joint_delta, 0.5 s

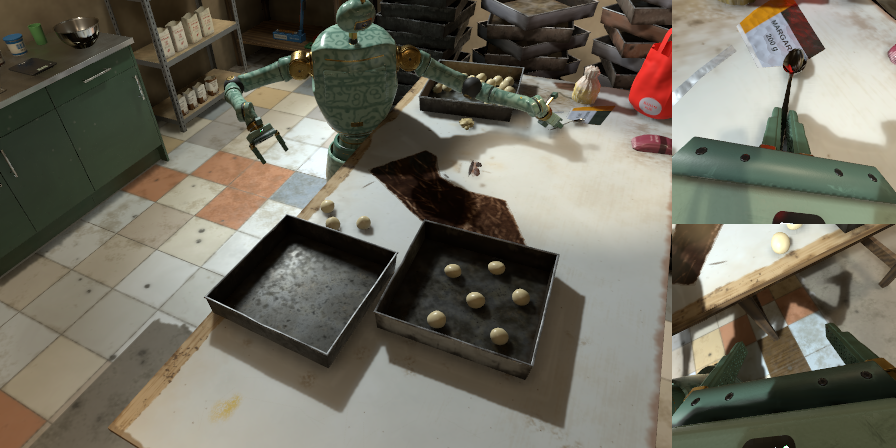R joints 13 78 2 114 -98 60 -44, 529 -353 102, 51 51 -69, 71 -71 0, 110. L joints 32 61 19 42 22 -82 -87, 304 899 17, -27 72 -64, 94 34 -1, 9. Torso joints 181. Base. Camera 2264 -62 1211, -75 -3 -66, 2 100 -6

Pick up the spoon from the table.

R499500501500500500500500 L484513537550527440492491 B500500500
